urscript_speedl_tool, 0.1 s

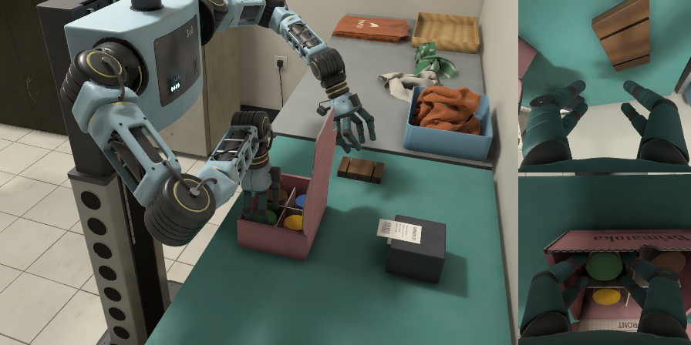R 11 703 896, 13 99 -4, 32 0 95, 47, tips 19 -32 131, 19 32 131, -19 32 131, -19 -32 131. L 266 645 1123, 42 82 -40, 69 0 72, 50, tips 19 33 131, 19 -33 131, -19 -33 131, -19 33 131. Base. Camera 767, 0 55 83, 100 0 0

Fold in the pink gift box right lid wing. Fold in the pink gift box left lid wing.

speedl(in_tool([-0.019, -0.008, -0.167, 0.00, 0.00, 0.00]), a=5) # right
rq_move(143) # right
set_thumb([0.000, 0.000, 0.000]) # right
set_index([0.000, 0.000, 0.000]) # right
set_middle([0.000, 0.000, 0.000]) # right
set_ring([0.000, 0.000, 0.000]) # right
speedl(in_tool([0.000, 0.000, 0.000, 0.00, 0.00, 0.00]), a=5) # left
rq_move(141) # left
set_thumb([0.000, 0.000, 0.000]) # left
set_index([0.000, 0.000, 0.000]) # left
set_middle([0.000, 0.000, 0.000]) # left
set_ring([0.000, 0.000, 0.000]) # left
set_base([0.000, 0.000, 0.00])
